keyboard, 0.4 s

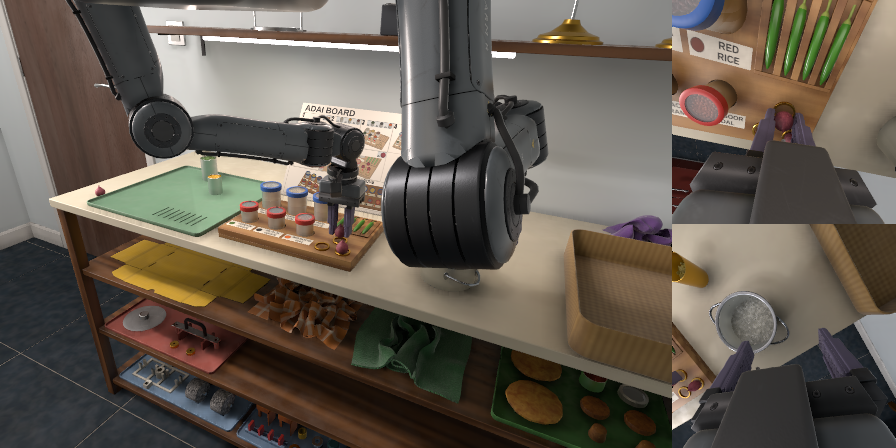R 284 330 675, 25 94 23, 66 0 -75, 94. L 25 430 865, 0 100 0, 94 0 -35, 27. Base. Camera 1289, 1 43 90, 100 -3 0

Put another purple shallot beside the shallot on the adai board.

L> f12 w1 q1 x3
